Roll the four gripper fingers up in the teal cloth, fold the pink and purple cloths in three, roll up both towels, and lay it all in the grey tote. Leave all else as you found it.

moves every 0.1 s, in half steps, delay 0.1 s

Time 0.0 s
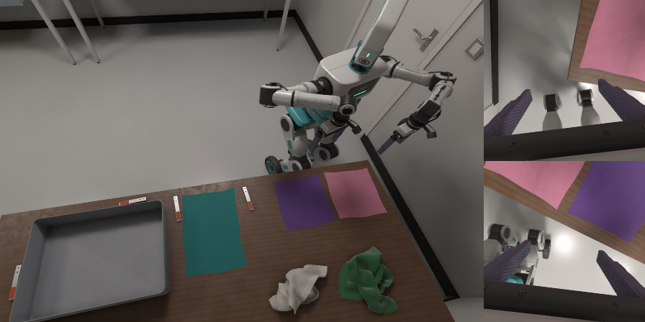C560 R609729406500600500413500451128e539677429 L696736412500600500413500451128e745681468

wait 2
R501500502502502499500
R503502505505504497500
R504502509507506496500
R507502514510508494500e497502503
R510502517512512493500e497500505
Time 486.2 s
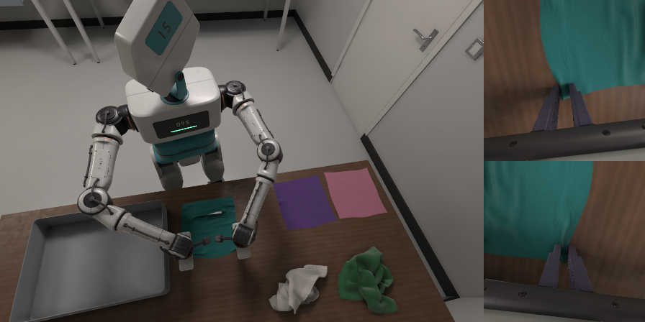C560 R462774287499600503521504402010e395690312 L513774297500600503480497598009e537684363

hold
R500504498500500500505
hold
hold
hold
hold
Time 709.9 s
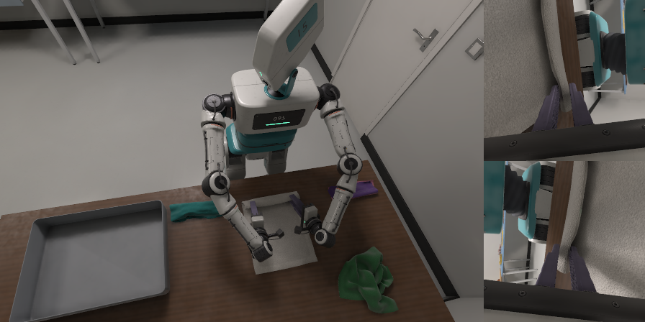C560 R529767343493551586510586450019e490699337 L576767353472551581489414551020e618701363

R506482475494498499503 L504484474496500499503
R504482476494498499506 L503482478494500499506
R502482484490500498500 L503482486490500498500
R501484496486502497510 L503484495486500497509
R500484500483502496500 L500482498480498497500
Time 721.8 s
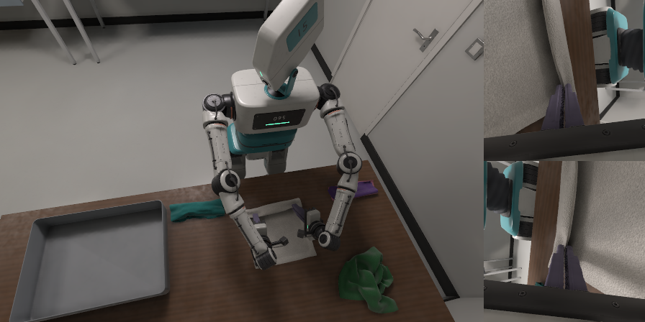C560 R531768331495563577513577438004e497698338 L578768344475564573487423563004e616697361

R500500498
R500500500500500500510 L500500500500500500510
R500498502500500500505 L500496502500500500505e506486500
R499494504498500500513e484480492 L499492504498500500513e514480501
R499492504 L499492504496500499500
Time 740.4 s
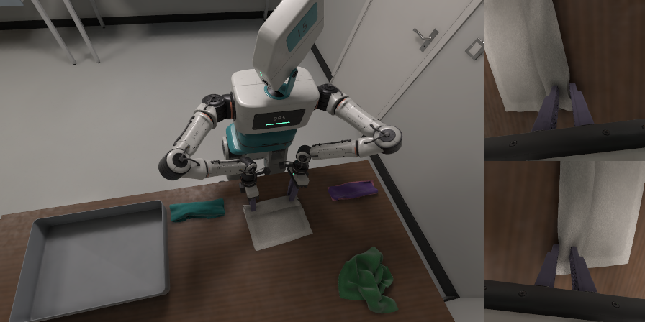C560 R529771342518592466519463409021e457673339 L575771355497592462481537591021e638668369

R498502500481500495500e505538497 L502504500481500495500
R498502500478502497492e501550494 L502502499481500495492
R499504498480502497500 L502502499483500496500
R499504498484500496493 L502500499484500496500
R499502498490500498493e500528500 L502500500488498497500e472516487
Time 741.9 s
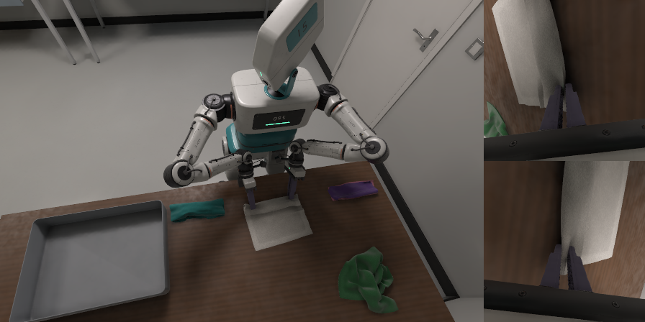C560 R529771342521585452518448416012e455682339 L575771356500585448482551584007e634671366

R495498511533500508500 L499496510532500506500
R495496511533502508500 L499496510533500506500
R495496511533502506500 L498494510533500508500
R494496515533500506500 L497494514531500508500
R493496521532500506500e497476505 L498496518532500506500
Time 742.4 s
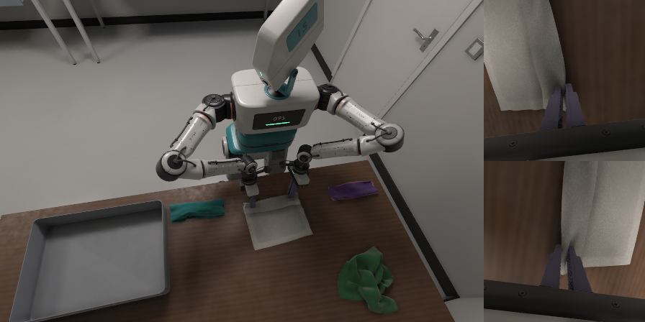C560 R528769345515597479520476405011e451674341 L575770358495597475480524595006e641662373

R493498527531500508500 L497496522532500506500e506484510
R492496533531500508500 L494494525532500506500
R491496535531500508500 L496494526530500505500
R492496533529500507500 L496494526530498505500
R493494529529500507500 L497494522530500505500
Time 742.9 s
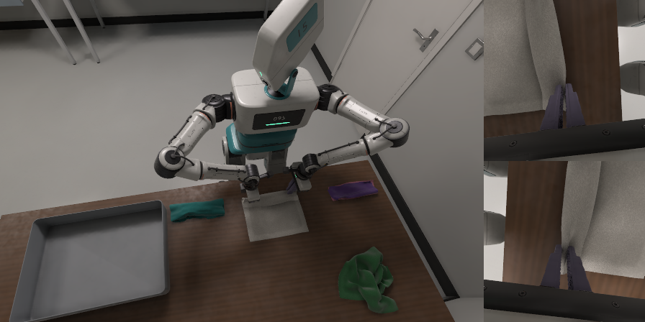C560 R527768353509599507520505402011e452672342 L574768364489599502480495598006e644662374

R494494523530500505500 L496494517529500507500
R497492514530500505500 L499494512527500507500
R499492506527500507500 L500492506528500505500
R500492502527500507500 L502490500528500505500
R498490500525500506500 L500490498528500505500
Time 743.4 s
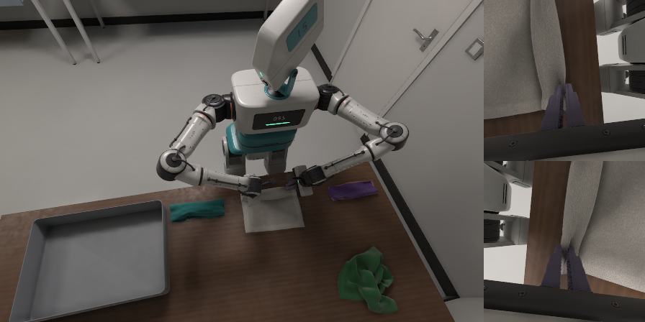C560 R526766357504594533519532407009e454676340 L573766367483594529481468593006e646669374

R499490496525500506500 L501492496528500505500
R500492494525500506495 L501494494528500505500e485524486
R501496490528500505500 L503498488528500505500
R501498486530500505500e536524488 L504498484528500505495
R503500480529500507500 L505500481528500505500
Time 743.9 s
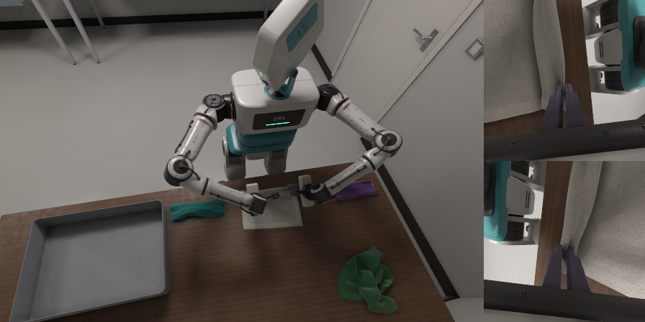C560 R526764355500582557517556419009e461682338 L573764365478582552483444581006e642678370

R506502477527498507500 L506502477528500505500
R504502474525498506500 L506502475526500504500
R505502472523500506500 L507502473522500503500
R504502474517500504500 L506504475518500502500
R504504476514500503500 L506504477516500504500
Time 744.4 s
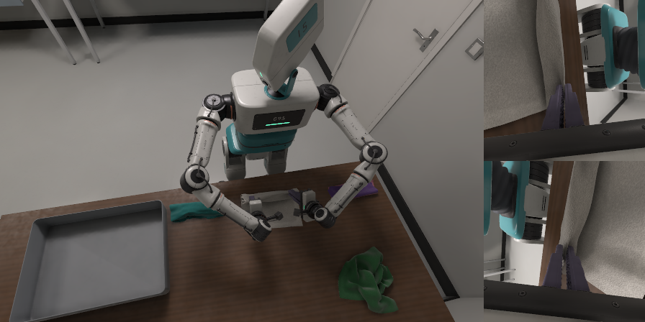C560 R528764349495566575514575435008e474691335 L575764358474566570486425565004e632689365

R504504474514500503500 L506504477514502503500
R504504474512500503500 L506504475512502501500
R504504476508500502500 L506506475508500500500
R504504474506500501500 L506506475504500499500
R504506474 L506506475
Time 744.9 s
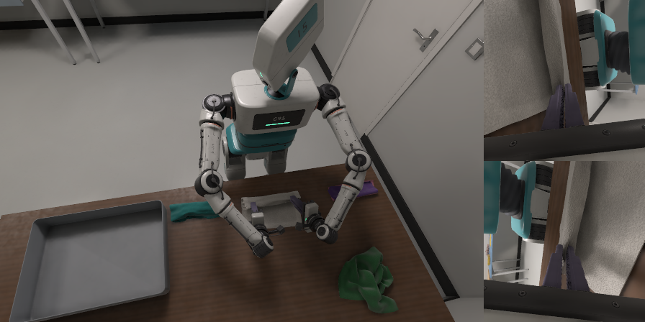C560 R529765342495558581512581443008e485697336 L576765352473558577488419557004e621696362

R505508472500498502500 L507508473
R505510470496498501500 L505508472496500499500
R505508472494500500500 L506508475494500499500
R502504484 L504506483
R500502494498500500500
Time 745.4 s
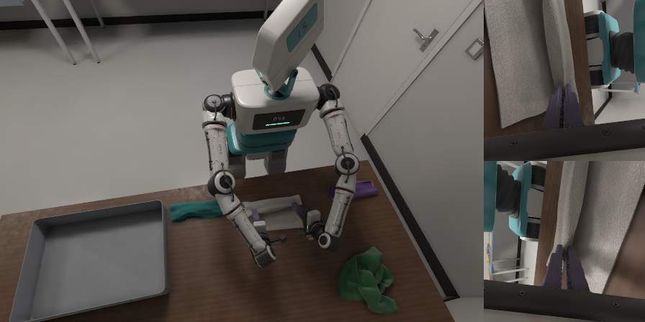C560 R531767334494559580512580442008e494700337 L578767344473560576487420559004e613700361

L500500500500502500500
hold
hold
R498496510502500500500
R495490519506500501500e483488496
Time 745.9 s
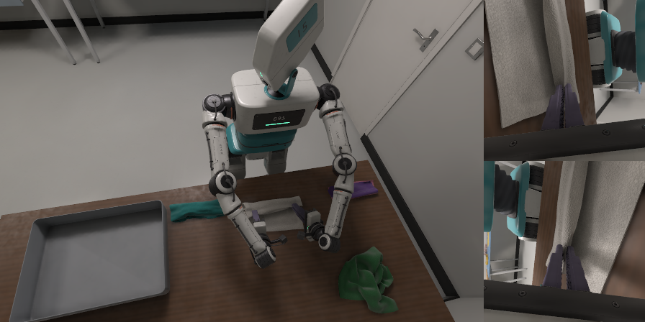C560 R531767334494559580512580442008e493700337 L578767344473560576488420559004e612700361

R494488523506500501500
R495490521506500501500 L502500500
R495496521508500502500 L502500499498500500500
R494500523508498502500 L503500497496500499500
R495502521508498502500 L504502493496500499500
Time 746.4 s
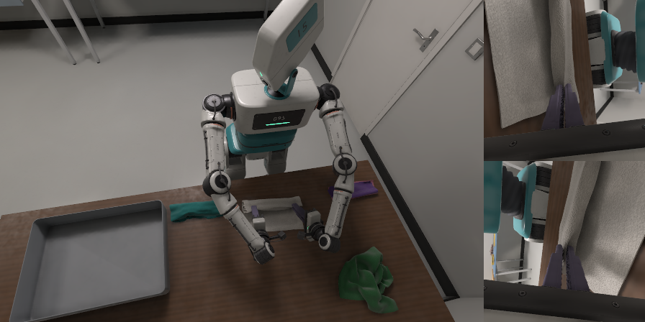C560 R530765340494555583511583446008e488698336 L577767344473560575488421560004e613699361

R494502515 L504504491496500499500
R496504507 L504504491495500497500
R498506501 L505504489495500497500
R499510496 L507504487494502499500
R498510493 L507504489
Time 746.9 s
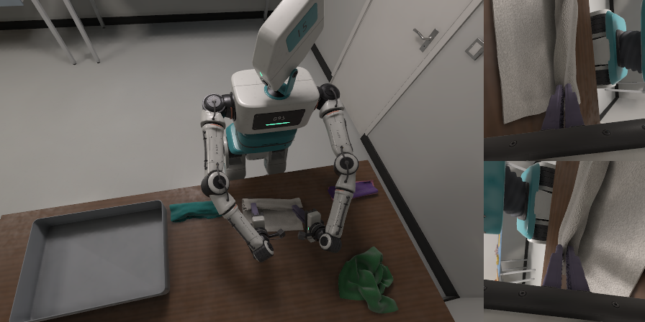C560 R529766342494553584511584448008e489700337 L578768342473564572487423563004e613699361

R497508495 L506502491497500497500
hold
L505502497
hold
hold
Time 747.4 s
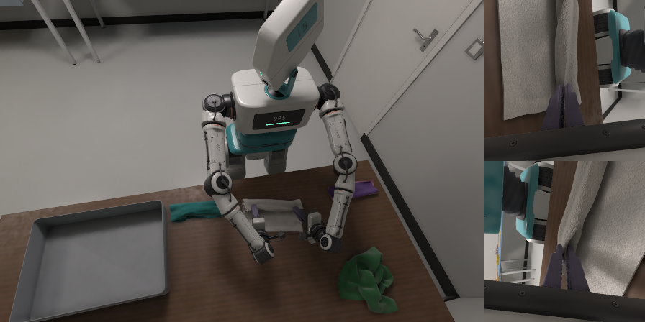C560 R530767341494553585511585448008e490700337 L578768340474565571487424564004e612699361

R496502501 L503492503504500499500
L502484509510500501500
R496502501 L501486513512502501500
R495500503 L500490515510502502500
L498492518510500502500
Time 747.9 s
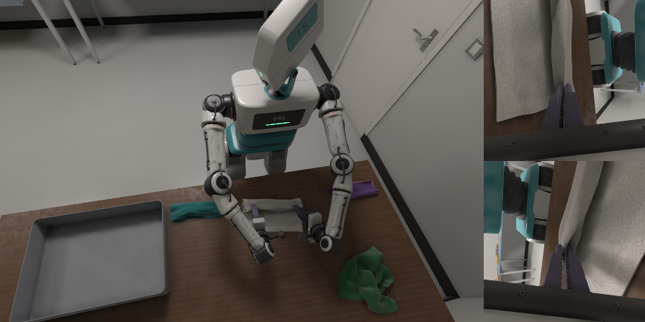C560 R529766341494553585511585448008e490700337 L578765343473559576488420558004e610700361

R498502501 L498494522510500501500e508498500
L499498520508502500500
L498500516506500501500
L500502508504500501500
R500504500 L501506502
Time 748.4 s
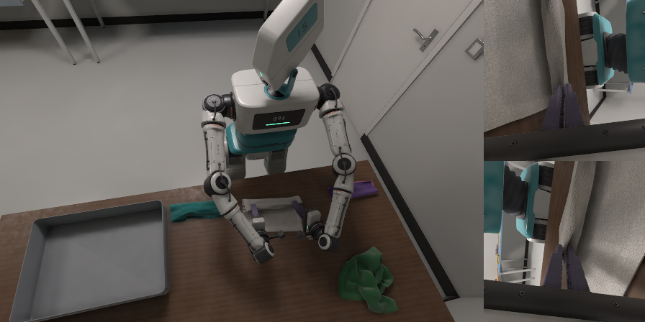C560 R529766341493553585511585448008e490700337 L577765347472554579489416554004e612700361

R499504498 L501512496
R499504498 L501514494498500500500
hold
R500504500 L502502499
hold
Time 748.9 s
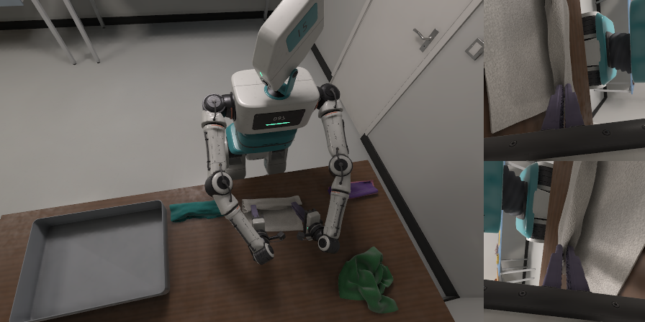C560 R529767341493553584511585448008e491701337 L577767346472555578489417555004e609702361

hold
R497496503500500500510 L499496504499502498510
R496492507500500500512 L499492506499502498516
R499492506 L501492504498500500500
R499496504498500500513 L501496504498500501517
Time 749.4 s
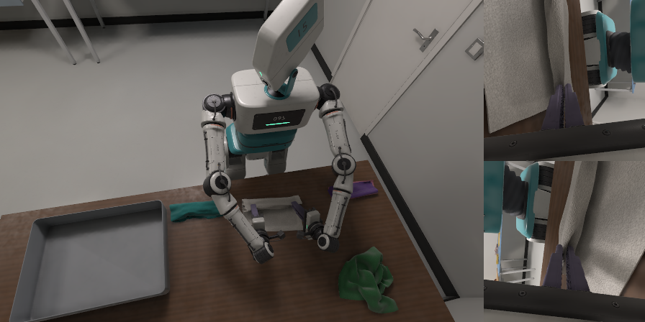C560 R529766342493553584511584448019e489700337 L577766347473557578488418556020e613700361

R501498502496500499500 L500496502498500501500
R500498500494500499503 L499496498496500499500
R502492492490500498500 L501494490490500498500
R504486483484500498500 L504488484483500496505
R505482479478500497500e475458492 L505482481479500495500
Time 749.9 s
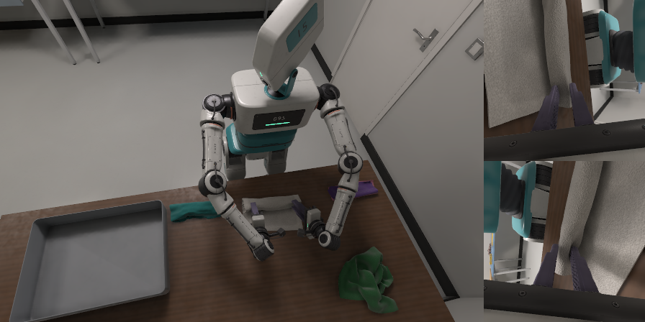C560 R529764340494561579512579440024e484695336 L578764345475563573487423562026e619694361

R503480480475500494509e467450494 L505480479474500496507e541442502
R501482486475500494500 L502480484474498496500
R501482494475502494507 L501482494474498496507
R500482498473502493500 L500484498474498498500
R500482498473502491507 L500482498474498498506
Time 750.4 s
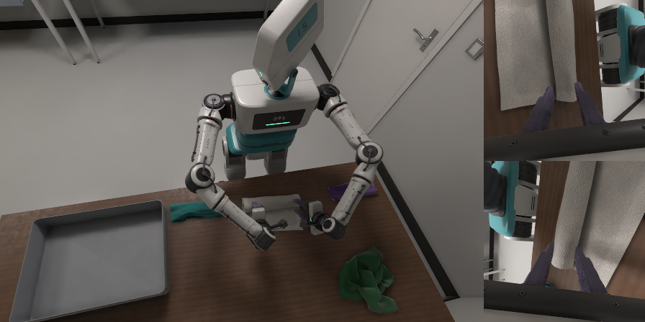C560 R530759337498579562516561423040e472682335 L578759342477580555483441579040e631680365

R500482500473502491500 L500482500474500498500
R500484502471502491506e451458513 L500482502474500498507
R500486502471500491500 L500484502472498497500
R500488502471500491507 L499488504472498497507e531456526
R500492502473502491500 L499492504474498498500
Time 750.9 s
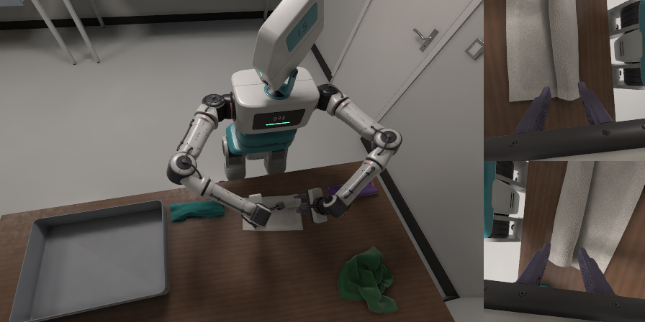C560 R530755337506592538520536409060e459672339 L578755342479593532481465592060e642668371

R497496503473502491506 L499496504474498498506
R499498504473502491500 L501500502474500498500
R499500506473500491506 L501500504472500497506
R499502506473500491500e471480517 L499500506472500497500
R499502506473500491506 L499500506472500497506
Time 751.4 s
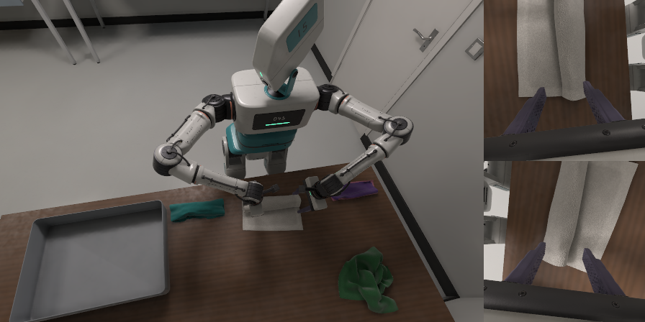C560 R530755338515598513520509403072e449667344 L578755343482598506480490597072e648660378

R498502508473500493500 L498502508472500497500e509466521
R498502510473500493506 L498502510472500497506
R497502512473500491500 L499502510472500497500
R497502514473500491506 L499502510472500497506e508492510
R497502514471500491500 L497502512472500497500e505500505
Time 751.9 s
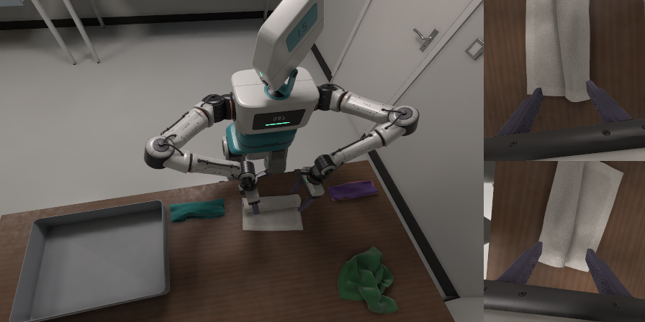C560 R529755341523597487520482404090e443665347 L578755346485597479480518596090e650653383

R499502512473500491500 L497502512472500497500
R498502508484500496500 L499500506482500498500
L500500502
R500500500500498500500
hold
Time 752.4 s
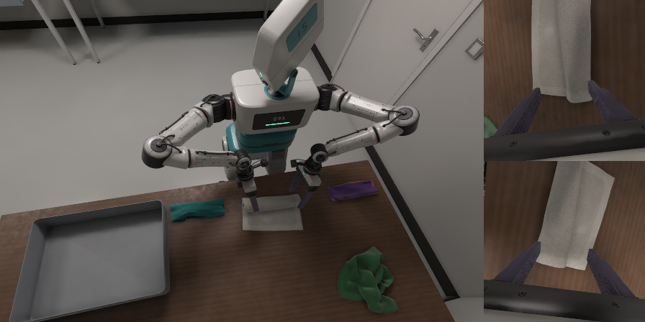C560 R529755343526593475519469407090e441666348 L577755348486593466480531593090e650654383

R500500500
R500502500502500500486 L498502501502500500485
R500510506508502508500 L494510515509500496500
R499516514517502515471 L491518529517498492471
R496520516519502515500 L493524529517498492500
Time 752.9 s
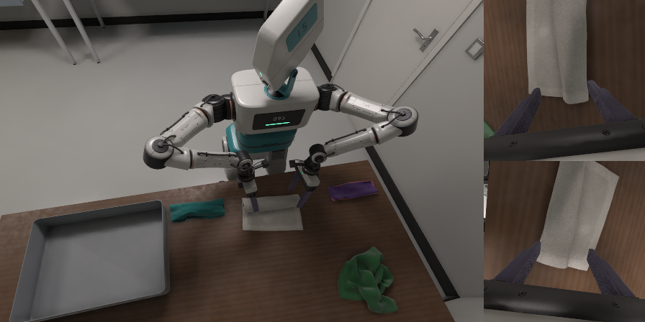C560 R529757345521596481520476405090e445665346 L576757351489595472480525595089e647654380

R497524514517502515460 L493526527514498493460
R498526510512502511477e529500485 L495526521512498495479
R499526504507502506495e521504489 L497528512507498496496
R500532502 L499536504
R500538500502500500500 L500540498
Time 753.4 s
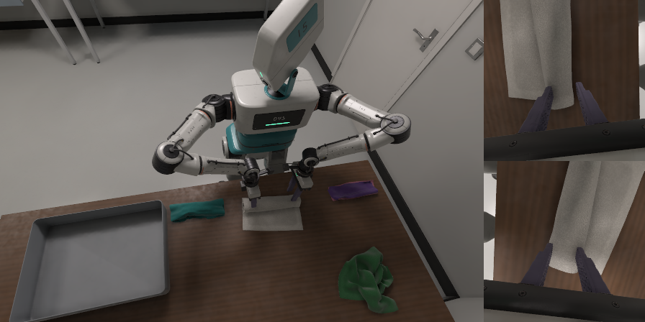C560 R528765347513599490520487403045e452667342 L575766355494598481480518596045e641658374

R500536498 L500536498
R500528498500500500497 L500530498
R500516498 L500518498e493508494
R500508500500500500495 L500508500500500500493
L500506500498500500500
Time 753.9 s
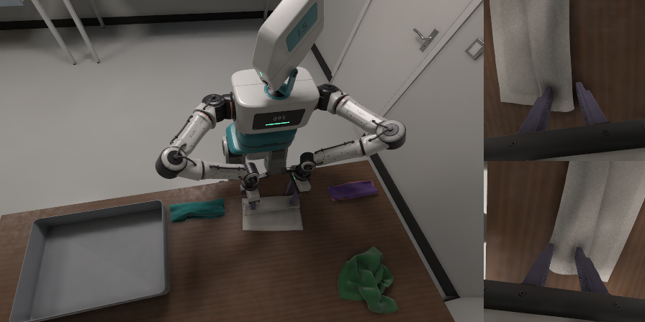C560 R528771346513599490520487403037e453671341 L575771355494598480480519596045e640661372

R498502500500500500494 L500506500498500500487
R498502500498500500500 L500506500496500499500
R498502501496500499494 L501508504496500499492
R498502501494500499500 L501508504494500499500
R498502501494500500493 L500508506494500499494
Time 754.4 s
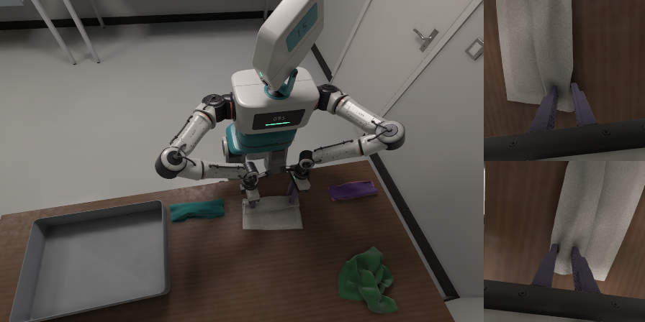C560 R528771346514598487520484403026e453671341 L575771354495596473480525595026e639662371

R498502501494500500500 L500508506490500498500
R498504501492500498492 L500508506488500497491
R498504501492500498500 L500506506488500497500
R498502501492500500491 L501506504488500497491
R498502500492502500500 L501506502490500498500
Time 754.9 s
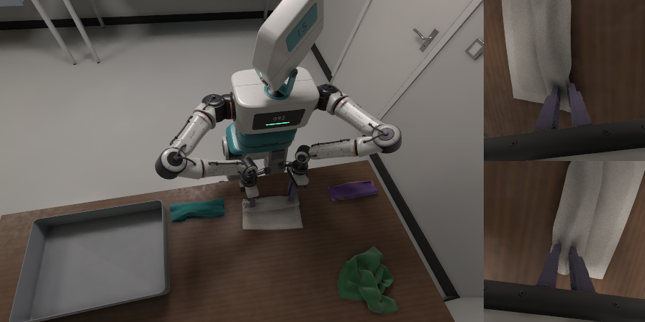C560 R528770346515597479520476405015e453672341 L575771355498592461481538591014e637665369

R498502500494502499492 L501508502492500498493
R498502500496500499492 L501508502494500499493
R498504500498500501493 L502508500496500499494
R498504500498500501500 L502508500500500500494
L504508501502500499494
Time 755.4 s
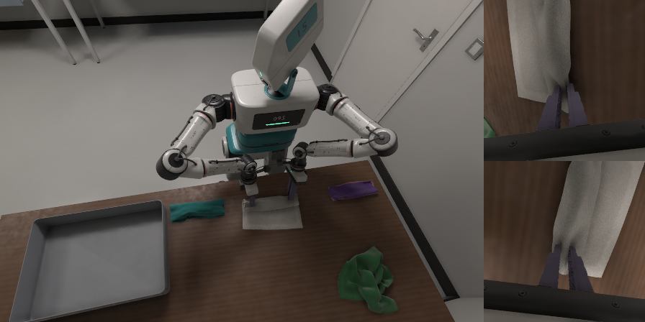C560 R528770346516596475519472406014e454673341 L574770355498589455482544588012e635667368

hold
hold
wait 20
R498500500504500501500 L503504503514498501500
R498496501508500502500 L503500505524498504500
R497494503512500503500e501480502 L502496507530500505500e517462521
